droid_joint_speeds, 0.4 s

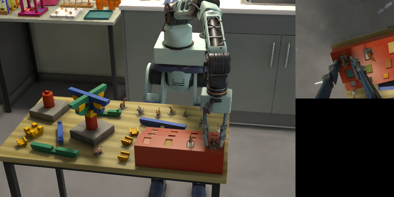R joints -26 65 -22 45 21 74 10, 679 202 116, 0 0 -100, -1 -100 0, 36. Torso joints 344. Base. Camera 1847 224 927, -85 -18 -49, -19 98 -3

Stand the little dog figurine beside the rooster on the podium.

[0.00, -0.18, 0.00, 0.03, -0.05, 0.14, -0.06, 0.74, 0.000, 0.000, 0.000, 0.000]
